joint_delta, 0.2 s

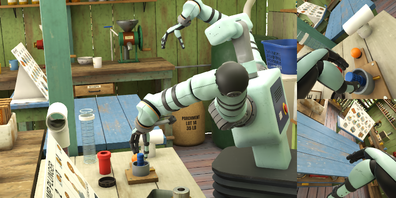R joints 145 88 -89 99 -113 108 -173, 493 -277 362, 0 0 -100, 100 0 0, 81, tips 13 -10 103, 18 89 104, 3 90 105. L joints 67 137 -68 136 141 -36 -23, 360 370 87, 0 0 -100, -83 55 0, 41, tips 14 -14 104, 14 -67 104, 3 -67 105. Torso joints 164. Base. Camera -258 1609 601, 41 -88 -23, -91 -42 -4

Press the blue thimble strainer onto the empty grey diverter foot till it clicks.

R499500500500500499501500 L534501558472533410581531t498517500i503487501m500487501 B500500500
